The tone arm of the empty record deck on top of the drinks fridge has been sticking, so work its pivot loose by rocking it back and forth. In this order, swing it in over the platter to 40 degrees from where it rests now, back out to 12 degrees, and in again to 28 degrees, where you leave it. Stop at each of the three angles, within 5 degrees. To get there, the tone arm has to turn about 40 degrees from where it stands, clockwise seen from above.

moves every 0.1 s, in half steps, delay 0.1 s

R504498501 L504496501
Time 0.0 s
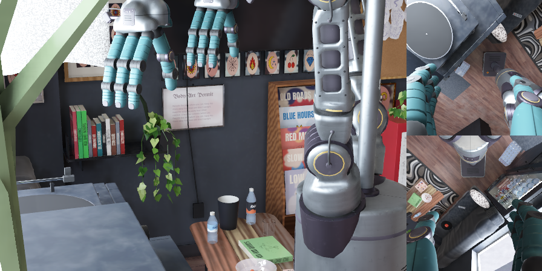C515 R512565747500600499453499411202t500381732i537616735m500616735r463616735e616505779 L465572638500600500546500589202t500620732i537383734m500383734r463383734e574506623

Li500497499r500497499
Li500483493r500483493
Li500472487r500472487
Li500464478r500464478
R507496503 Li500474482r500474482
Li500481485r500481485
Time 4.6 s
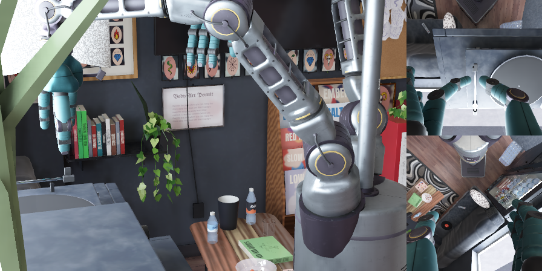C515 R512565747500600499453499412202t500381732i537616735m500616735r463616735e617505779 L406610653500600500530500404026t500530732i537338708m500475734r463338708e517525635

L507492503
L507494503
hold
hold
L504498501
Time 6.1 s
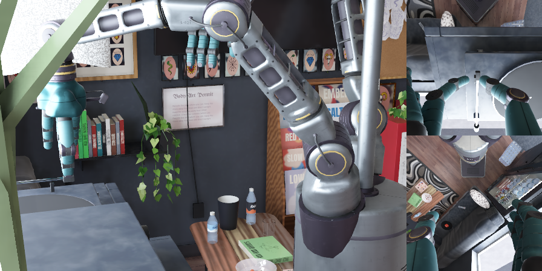C515 R512565747500600499453499412202t500381732i537616735m500616735r463616735e617505779 L407627655500600500530500404028t500530732i537337707m500473734r463337707e516526634

L504496501
hold
hold
Lt500495500m500505500
hold
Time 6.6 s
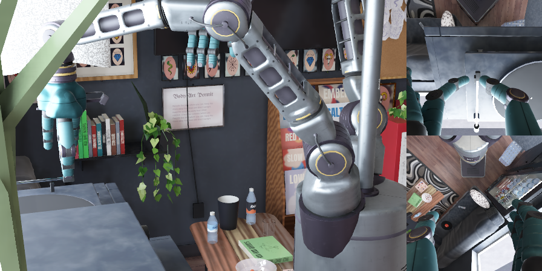C515 R512565747500600499453499412202t500381732i537616735m500616735r463616735e617505779 L407627655500600500530500404028t500529732i537337707m500474734r463337707e516526634

Lt500495500m500505500
Lt500495500m500505500
Lt500495500m500505500
Lt500495500m500505500
Lt500495500m500505500
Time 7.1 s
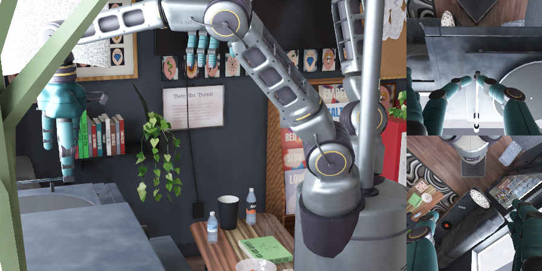C515 R512565747500600499453499412202t500381732i537616735m500616735r463616735e617505779 L407627655500600500530500404010t500521732i537337707m500483735r463337707e516526634

Lt500495500m500505500
Lt500500499m500505500
Lt500501500m500505500
L506496501500502502500t500497499m500504498
L507496496500504502500t500490497i500507506m500509495r500507506
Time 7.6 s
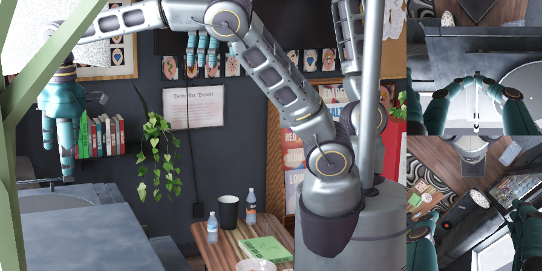C515 R512565747500600499453499411202t500381732i537616735m500616735r463616735e617505779 L407627655500600500529500404003t500520732i537337707m500488735r463336707e516526634

L509496486500508500500t500486495i500510508m500516492r500510508
L511494477500514500500t500486494i500510508m500518491r500510508
L515494466500520500500t500487495i500510508r500510508
L516494455500524500500i500510507m500519492r500510507
L514494445500528500500t500488495i500511507r500511507
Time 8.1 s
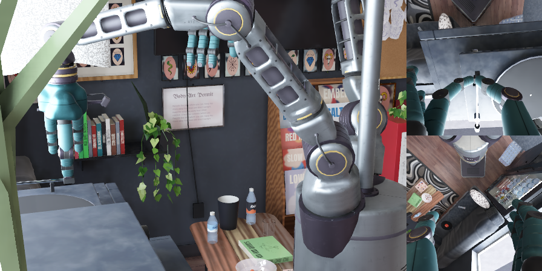C515 R512565747500600499453499412202t500381732i537616735m500616735r463616735e617505779 L409628648500600500516500401000t500516731i537351719m500488734r463351719e519525631

L513494441500530500500i500511507r500511507
L508494438498532500500i500511506r500511506
L504494439498532500500i500511506r500511506
L500494440498532500500i500511506r500511506
L498494439498530500500i500510505m500519491r500510505
